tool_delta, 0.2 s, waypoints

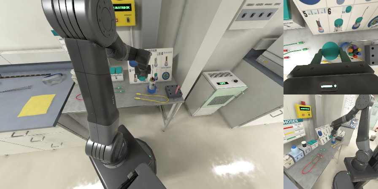R 3 498 583, -4 94 34, 99 0 10, 54. Base. Camera 664, 0 78 63, 100 0 0

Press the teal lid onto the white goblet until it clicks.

R488542475501500499490 B500500500
